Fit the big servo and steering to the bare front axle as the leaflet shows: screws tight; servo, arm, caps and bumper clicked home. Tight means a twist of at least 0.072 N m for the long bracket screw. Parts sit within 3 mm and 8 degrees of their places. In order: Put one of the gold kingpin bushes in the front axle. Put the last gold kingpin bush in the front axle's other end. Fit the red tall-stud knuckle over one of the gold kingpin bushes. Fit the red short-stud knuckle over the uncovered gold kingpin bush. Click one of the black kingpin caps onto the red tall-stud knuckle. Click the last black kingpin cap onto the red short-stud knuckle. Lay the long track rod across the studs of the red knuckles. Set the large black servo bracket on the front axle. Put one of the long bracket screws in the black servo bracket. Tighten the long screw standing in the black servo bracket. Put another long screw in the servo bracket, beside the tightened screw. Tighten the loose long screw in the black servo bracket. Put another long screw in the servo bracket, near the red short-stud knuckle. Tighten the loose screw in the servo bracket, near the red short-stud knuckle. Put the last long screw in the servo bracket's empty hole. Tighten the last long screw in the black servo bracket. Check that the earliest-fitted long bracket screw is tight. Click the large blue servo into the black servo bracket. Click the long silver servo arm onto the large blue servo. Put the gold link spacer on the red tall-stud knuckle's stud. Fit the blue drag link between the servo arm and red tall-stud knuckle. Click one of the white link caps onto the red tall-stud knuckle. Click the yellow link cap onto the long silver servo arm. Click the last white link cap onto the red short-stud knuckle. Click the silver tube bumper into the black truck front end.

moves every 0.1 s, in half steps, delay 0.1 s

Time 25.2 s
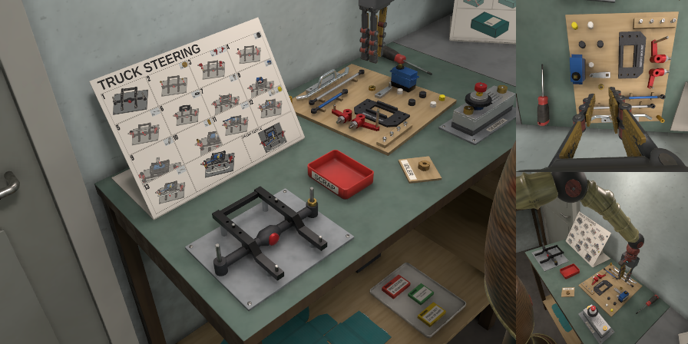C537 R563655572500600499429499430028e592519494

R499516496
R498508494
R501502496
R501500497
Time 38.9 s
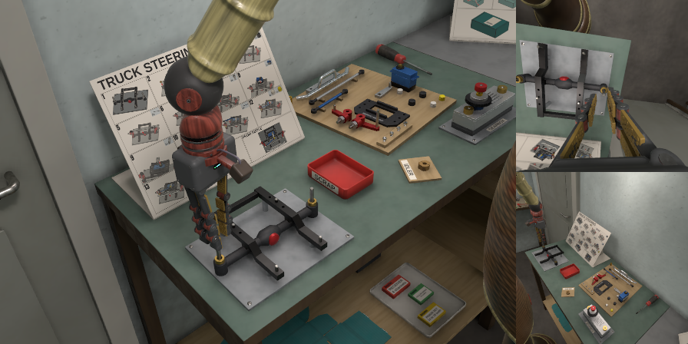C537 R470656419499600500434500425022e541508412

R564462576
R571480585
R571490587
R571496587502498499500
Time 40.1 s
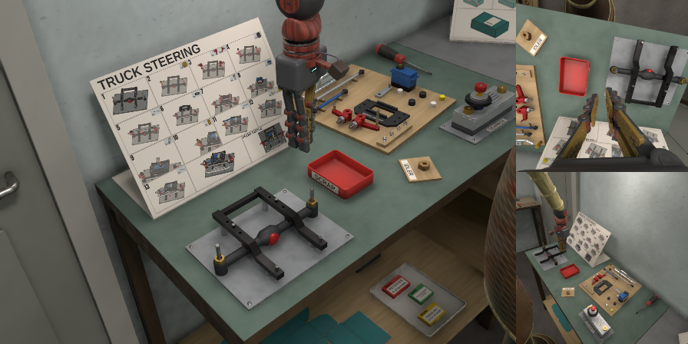C537 R511647471499600499436499423015e566493440

R571498585
R571498587
R571498587
R571496587
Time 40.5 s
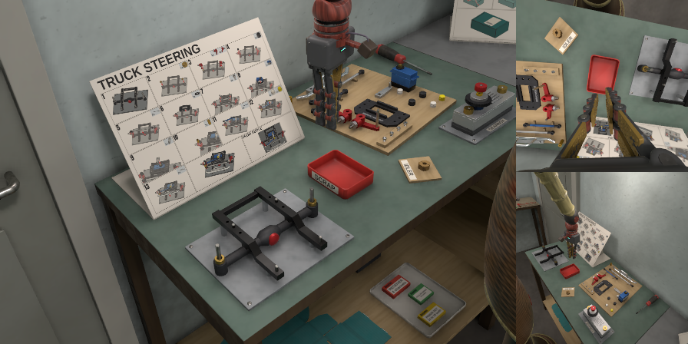C537 R526647489499600499437499423015e574492450

R571496587502498499500
R571500587
R571506585
R567514580
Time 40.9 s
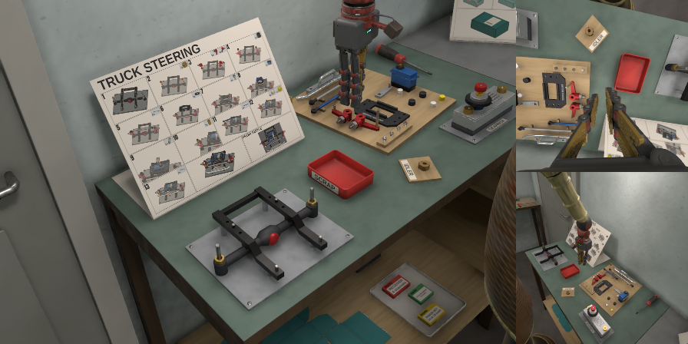C537 R541647507499600499437499422015e582493460

R561522573501498497500
R545532555
R530538535
R516534516
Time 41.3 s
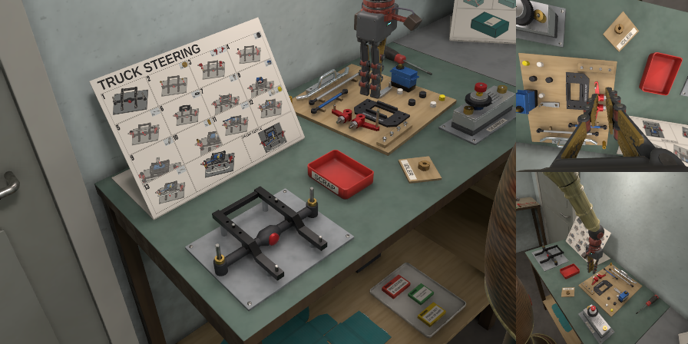C537 R554652522500600499438499422015e587498470

R506526505
R502516499
R501508497
R501502497
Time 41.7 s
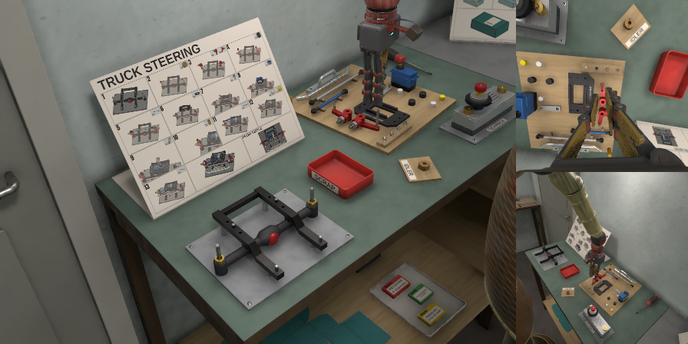C537 R555659525500600499438500422015e586503474

hold
R502498499
R502498499
hold
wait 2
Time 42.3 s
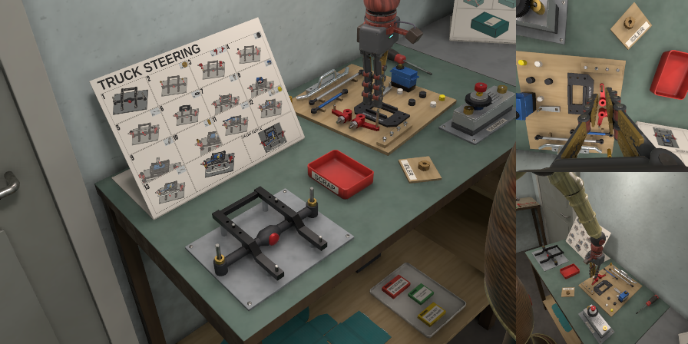C537 R555660525500600500438500422015e586503474

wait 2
R502508499
R502522499
R503540497500498500500
R502550499
R502552499
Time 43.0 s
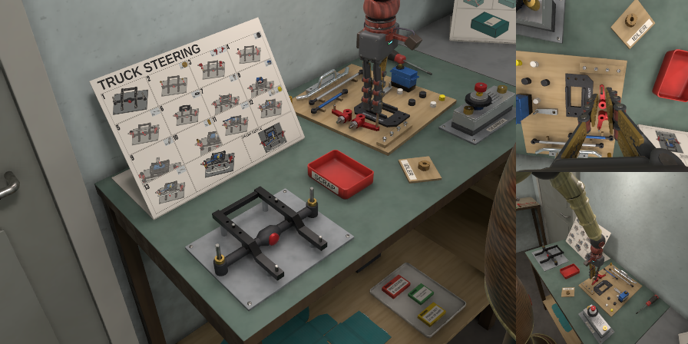C537 R555664525500600500438500421015e584507476

R502544499
R503532497
R503520497
R502510499
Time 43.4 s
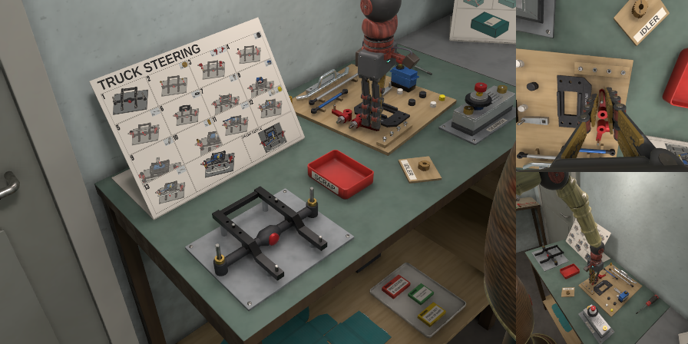C537 R555675524501600499439500421015e582514480

R502506499
hold
R502500499
R502498499501500502484
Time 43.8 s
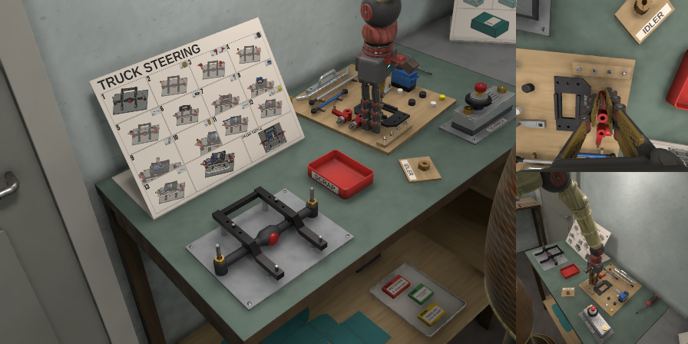C537 R555677525500600500439500421015e582516481

hold
hold
hold
hold
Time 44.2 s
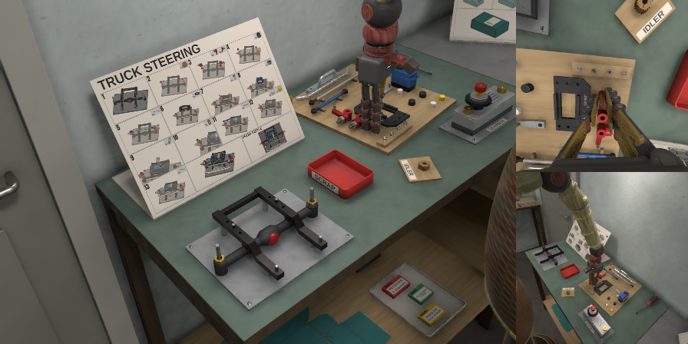C537 R555677525500600500439500421015e582516481

hold
hold
hold
hold
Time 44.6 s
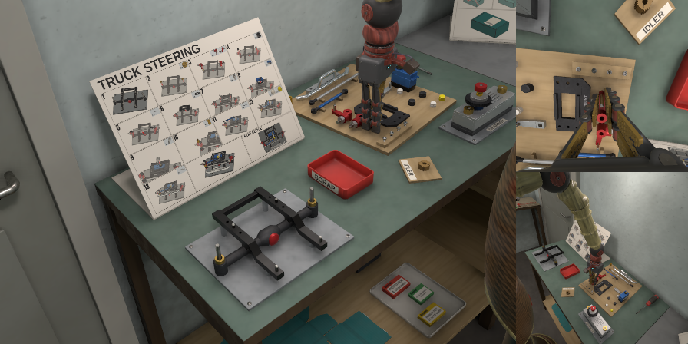C537 R555677525500600500439500421012e582516481

hold
hold
hold
R504484499
R504466499
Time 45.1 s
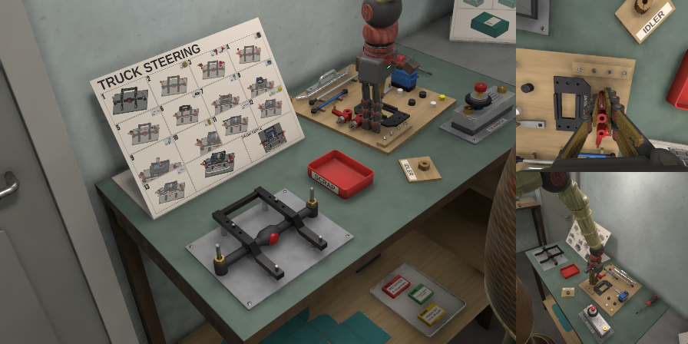C537 R555677525500600500439500421012e582516481

R502436499
R501412497
R495398491
R486400477
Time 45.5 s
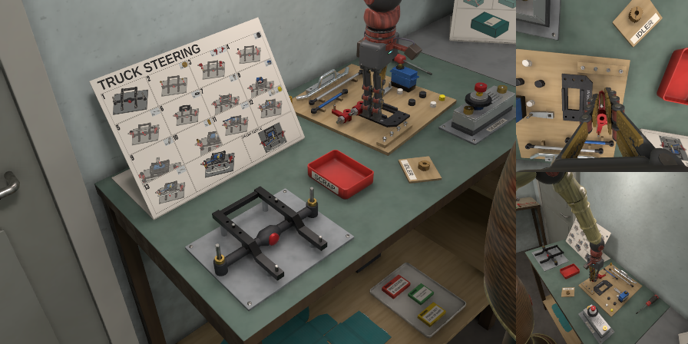C537 R555666525499600500439500421012e585507476

R469416455
R454438433
R442464416499502498500
R437482407
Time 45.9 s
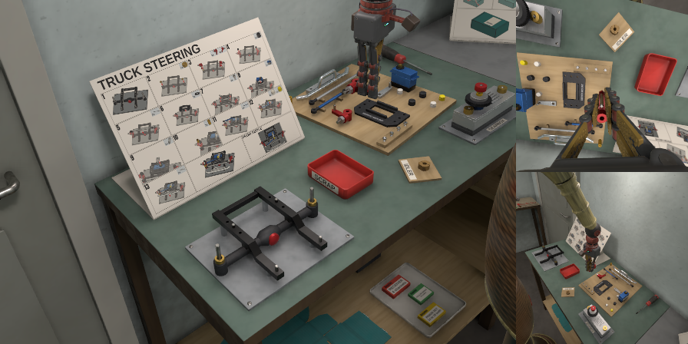C537 R549649516500600501439500421012e585495464

R436494403498502501500
R436496405
R439496406
R439496406499502503500
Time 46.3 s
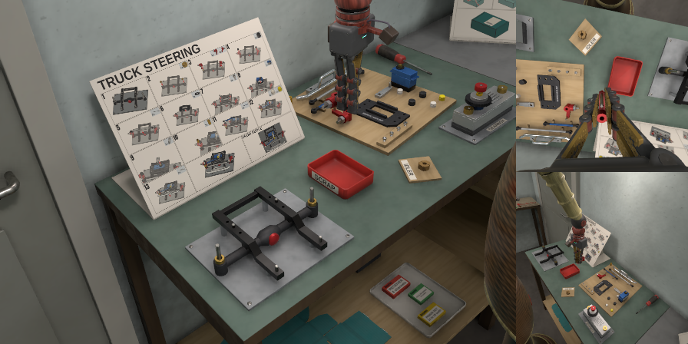C537 R535647496501600501437501422012e578492453

R436496405
R436498405498502501500
R436498405
R438498404498502501500
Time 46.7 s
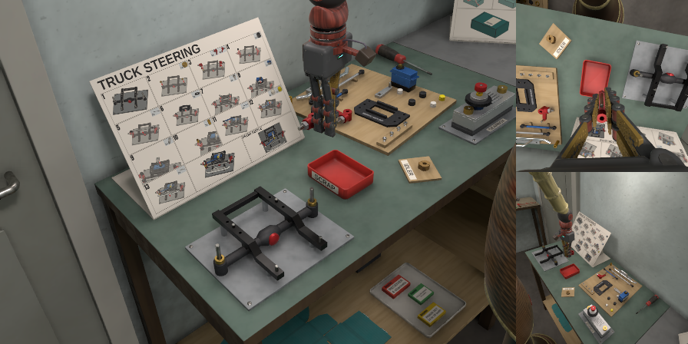C537 R521646476501600501436501423012e570491442

R438496404
R437496407499502503500
R435496407
R434498405499502503500
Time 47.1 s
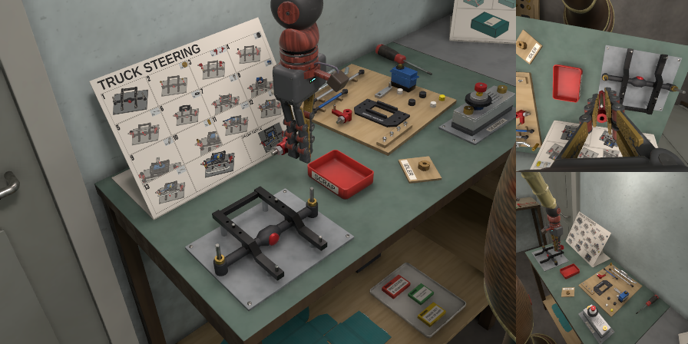C537 R507646456501600501436501424012e563492432

R436498405
R434496405498502501500
R437498407
R437500407499502503500
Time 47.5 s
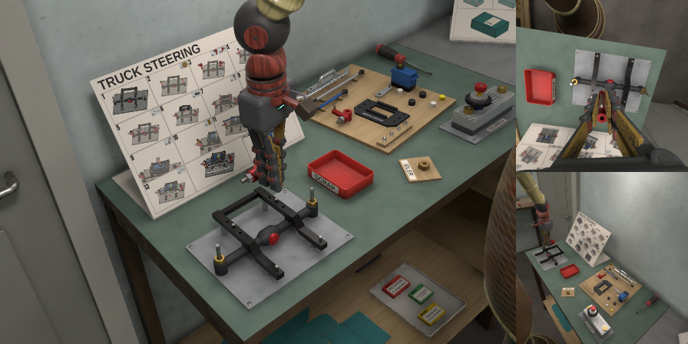C537 R493647436501600501435501424012e556495421

R438508409499502503500
R442514416
R456526432
R469534453497502503500
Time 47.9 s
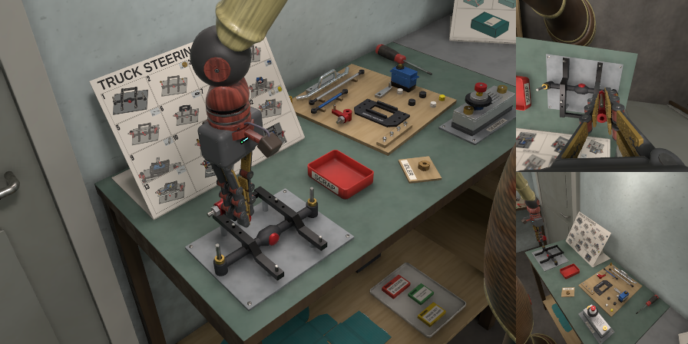C537 R479649417501600501434502425012e548500411

R486534477
R498528494
R503516501
R504508501
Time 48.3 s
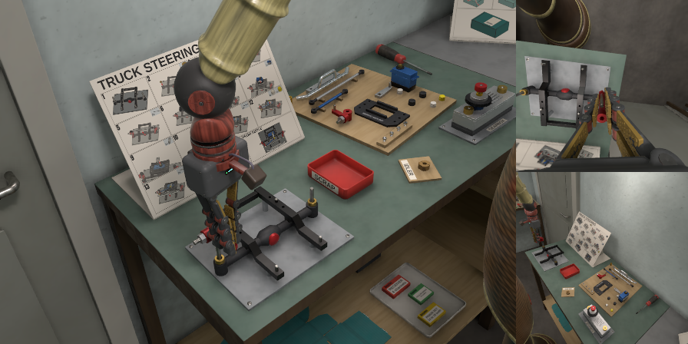C537 R474656411500600500433500426012e543506408

R504502499
Re479506498
R502498499
hold
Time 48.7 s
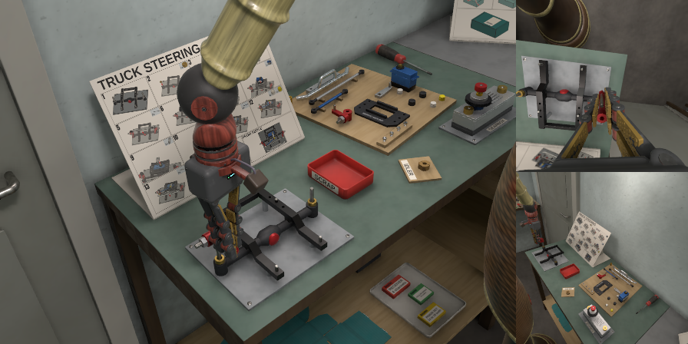C537 R475658411500600500433500426012e542507408

hold
hold
hold
hold
hold
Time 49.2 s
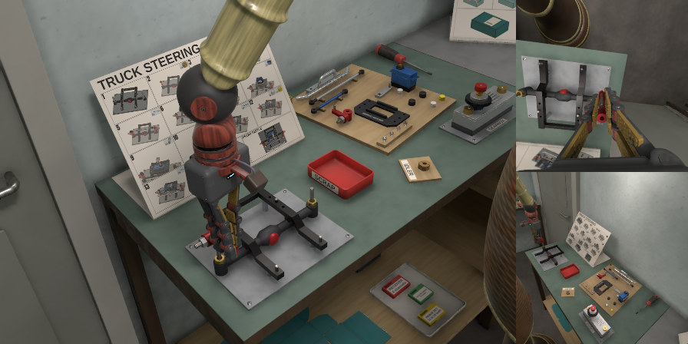C537 R475658411500600500433500426012e542507408

R502498499
R504502499
R504506501
R504506501
R504506499
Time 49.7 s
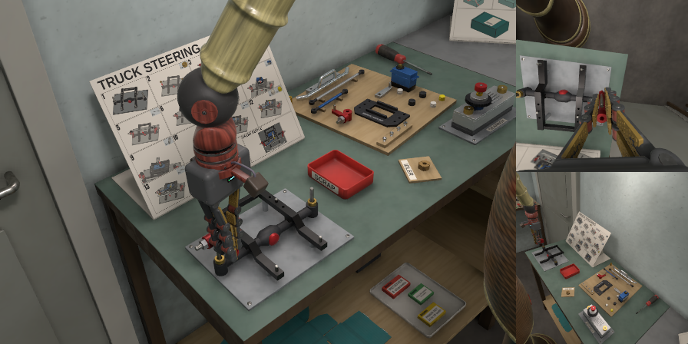C537 R475659411500600500433500426012e541508408

R504508499
R504508499
R502508499
R504508499
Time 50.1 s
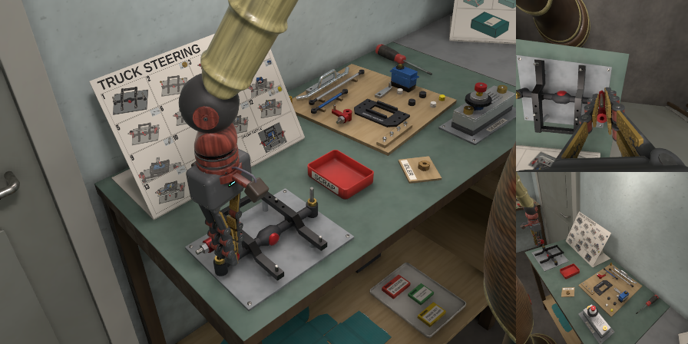C537 R475662411500600500433500426012e540509408

R504508499
R504506499
R504508499
R504508499
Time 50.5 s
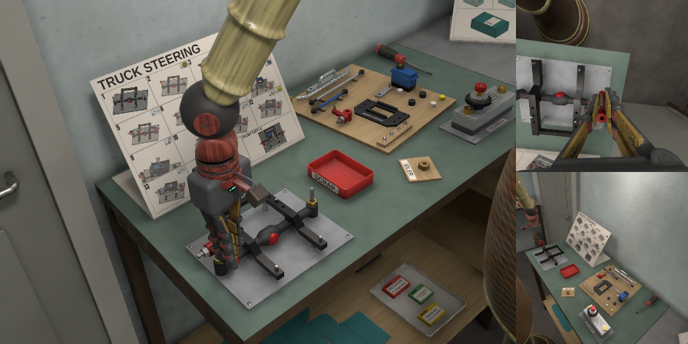C537 R475664411500600500433500426012e539511408

R504508499
R504506499
R504508501
R504508501
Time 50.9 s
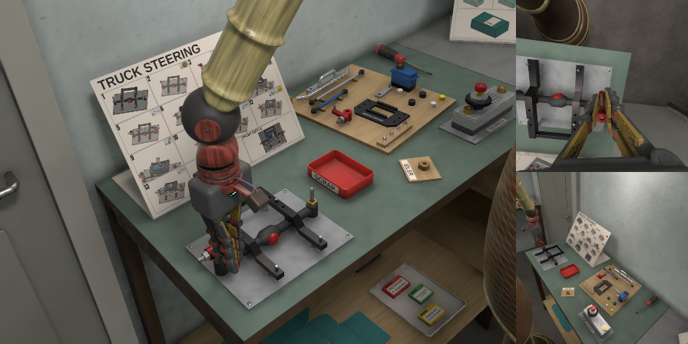C537 R475667411500600500433500426012e538513408

R504508499
R504506499
R504506499
R504504499
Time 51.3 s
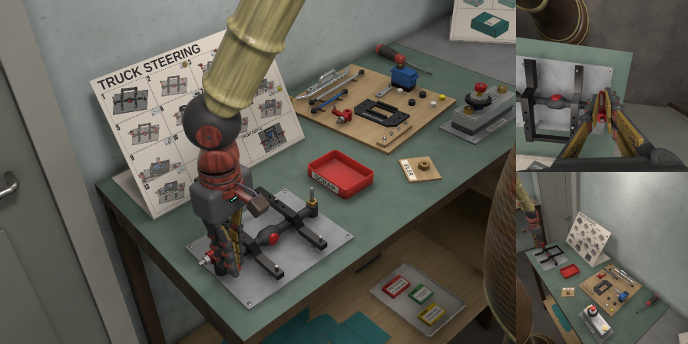C537 R475669411500600500433500426012e537515408

R504496499
hold
hold
hold
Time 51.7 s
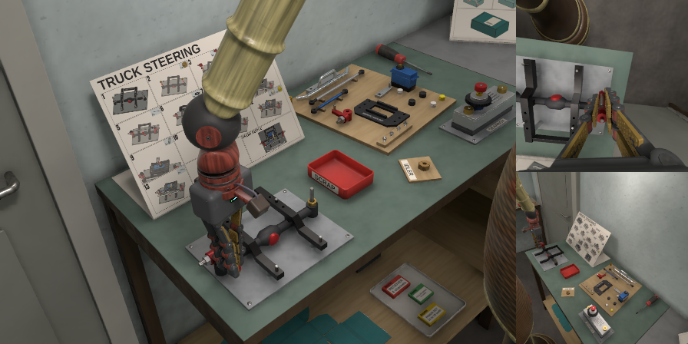C537 R475669411500600500433500426012e537515408

hold
hold
R504496499500500500510
R504496499500500500508
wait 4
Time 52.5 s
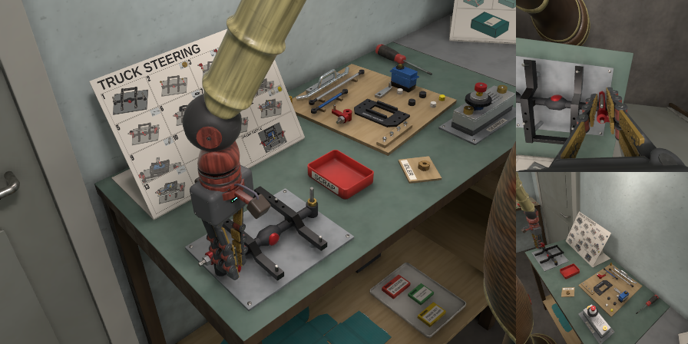C537 R475669411500600500433500426020e537515408

hold
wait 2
R502494499
hold
hold
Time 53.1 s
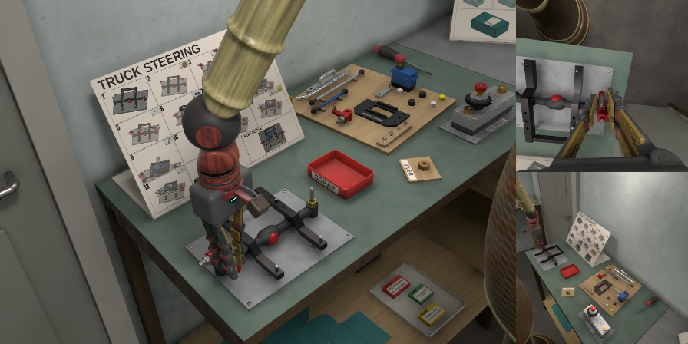C537 R475669411500600500433500426020e537515408

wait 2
R504484501
R504466501
R503438503
R509420508500504500515
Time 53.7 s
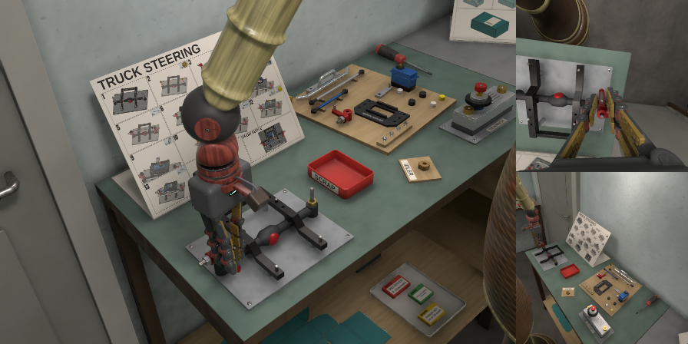C537 R475663411500600500433500426020e540510409

R517414526500510500500
R530426547501518497500
R538450574500526500500
R545472591500532500500
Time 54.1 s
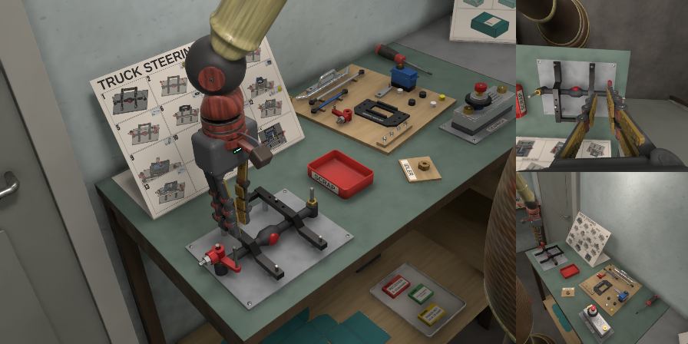C537 R479649418500600500426500432021e547501411

R554488598499536498500
R554494598501536497500
R554498598502536499500
R554498598502536499500
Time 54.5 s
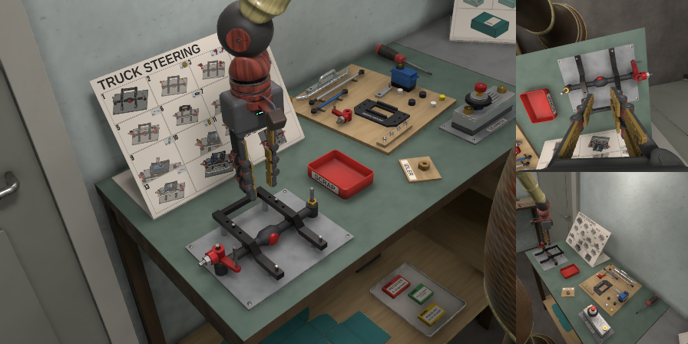C537 R489647439500600499411500453035e553496422

R555496600502538499500
R555496600502538499500
R555496600502536499500
R554498598502536499500
